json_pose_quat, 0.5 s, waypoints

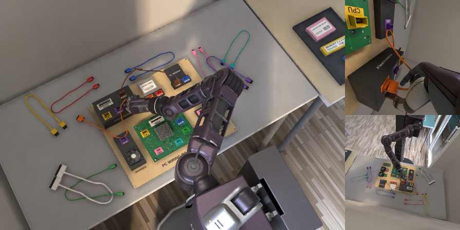R 87 -593 111, 9 -86 -50, 100 9 1, 17, tips 10 19 104, 13 60 104, 6 37 54, -8 35 48, -18 35 44. Base. Camera 294 87 1583, -20 -35 -92, -90 43 3
{"arm": {"position": [0.087, -0.593, 0.111], "rotation": [0.371, 0.585, 0.640, -0.333], "gripper": 0.017, "thumb": [0.010, 0.019, 0.104], "index": [0.013, 0.060, 0.104], "middle": [0.006, 0.037, 0.054], "ring": [-0.008, 0.035, 0.048], "little": [-0.018, 0.035, 0.044]}, "base": [0.000, 0.000, 0.000]}

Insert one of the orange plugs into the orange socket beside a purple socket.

{"arm": {"position": [0.075, -0.593, 0.114], "rotation": [0.369, 0.583, 0.641, -0.337], "gripper": 0.019, "thumb": [0.012, 0.018, 0.105], "index": [0.013, 0.062, 0.105], "middle": [0.006, 0.036, 0.062], "ring": [-0.008, 0.034, 0.053], "little": [-0.019, 0.034, 0.048]}}
